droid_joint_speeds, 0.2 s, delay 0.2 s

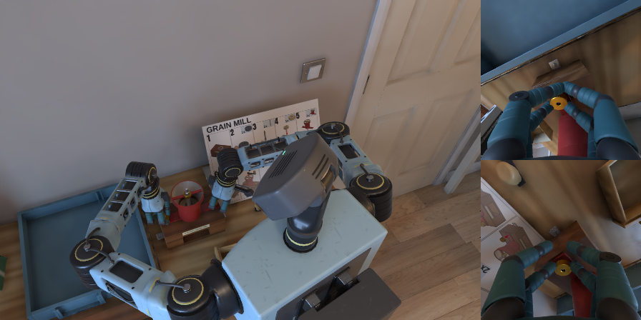R joints 69 30 -89 101 66 -77 -57, 448 -56 104, 11 9 -99, -63 78 0, 18, tips 19 -19 130, 19 16 128, -19 21 131, -19 -15 129. L joints 72 32 -87 80 -96 79 11, 506 129 104, -8 -11 -99, 81 -59 0, 0, tips 19 8 126, 19 -2 123, -19 -18 131, -19 12 129. Torso joints 825. Base. Camera -231 340 1274, 52 -36 -77, -55 -83 2

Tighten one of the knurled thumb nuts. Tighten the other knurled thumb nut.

[0.00, 0.03, 0.00, 0.06, -0.01, 0.00, 0.03, 0.67, 0.000, -0.016, 0.000, 0.000, 0.021, 0.002, 0.000, 0.024, 0.005, 0.000, -0.035, 0.009, 0.01, 0.02, 0.00, 0.07, -0.01, 0.00, 0.05, 0.60, 0.000, 0.044, 0.011, 0.000, -0.061, 0.010, 0.000, -0.065, 0.016, 0.000, 0.070, 0.016, 0.000, 0.000, 0.000, 0.00]
